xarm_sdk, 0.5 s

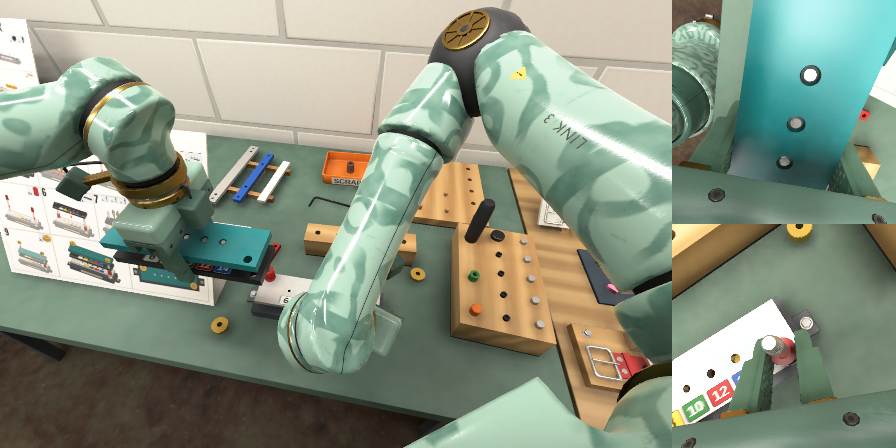R 322 -166 64, 34 -47 -81, -80 -60 1, 19. L 444 53 172, 0 0 -100, 84 -54 0, 58. Base. Head -22 49. Camera 134 -30 525, 61 -25 -75, -38 -93 0
right.set_servo_cartesian([322.0, -165.9, 63.9, 179.0, -35.5, -52.4])
right.set_gripper_position(144)
left.set_servo_cartesian([444.2, 52.8, 172.0, 179.8, -0.1, 57.2])
left.set_gripper_position(448)
base.move(0.0, 0.0, 0.0)
head.move(-22.2, 48.6)

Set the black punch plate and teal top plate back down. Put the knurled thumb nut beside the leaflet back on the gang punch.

right.set_servo_cartesian([321.7, -165.5, 61.9, 179.0, -35.6, -52.4])
right.set_gripper_position(4)
left.set_servo_cartesian([444.3, 52.9, 174.8, 179.8, -0.1, 57.3])
left.set_gripper_position(368)
base.move(-0.1, 0.0, 0.0)
head.move(-22.3, 48.5)
